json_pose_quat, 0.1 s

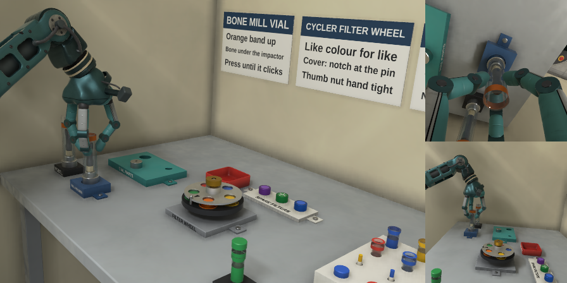R 463 -39 946, 0 0 -100, -86 51 0, 20, tips 0 -18 150, 16 9 151, -16 9 151. Camera -219 -657 1230, 86 43 -28, 46 -89 5
{"arm": {"position": [0.463, -0.039, 0.946], "rotation": [0.000, -0.496, 0.869, 0.001], "gripper": 0.020, "thumb": [0.000, -0.018, 0.150], "index": [0.016, 0.009, 0.151], "middle": [-0.016, 0.009, 0.151]}}

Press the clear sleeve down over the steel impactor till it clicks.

{"arm": {"position": [0.463, -0.039, 0.944], "gripper": 0.027, "thumb": [0.000, 0.010, 0.132], "index": [-0.021, -0.012, 0.120], "middle": [0.020, -0.012, 0.120]}}
